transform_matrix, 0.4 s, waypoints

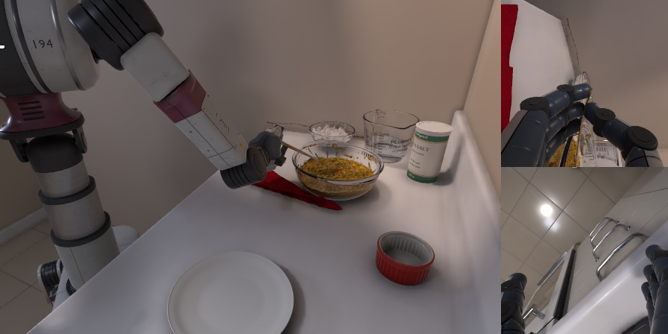R 544 -121 53, 0 0 -100, 0 100 0, 126, tips 0 -75 145, 23 74 147, 0 74 147, -23 74 147. L 223 560 110, -75 65 -15, 9 32 94, 0, tips 0 8 144, 23 -2 145, 0 -6 146, -23 -9 147. Camera 918 251 426, -84 28 -46, 33 94 -4
right matrix: -1.000 0.000 0.001 0.544 0.000 1.000 -0.001 -0.121 -0.001 -0.001 -1.000 0.053; gripper: 0.126; thumb: 0.000 -0.075 0.145; index: 0.023 0.074 0.147; middle: 0.000 0.074 0.147; ring: -0.023 0.074 0.147
left matrix: -0.657 0.089 -0.748 0.223 -0.692 0.322 0.646 0.560 0.298 0.942 -0.151 0.110; gripper: 0.000; thumb: 0.000 0.008 0.144; index: 0.023 -0.002 0.145; middle: 0.000 -0.006 0.146; ring: -0.023 -0.009 0.147

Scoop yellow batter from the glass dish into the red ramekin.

right matrix: -1.000 0.000 0.000 0.544 0.000 1.000 -0.001 -0.121 0.000 -0.001 -1.000 0.053
left matrix: -0.685 0.005 -0.729 0.230 -0.707 0.236 0.666 0.566 0.175 0.972 -0.157 0.109; thumb: 0.000 -0.019 0.127; index: 0.023 0.011 0.138; middle: 0.000 0.009 0.139; ring: -0.023 0.010 0.138
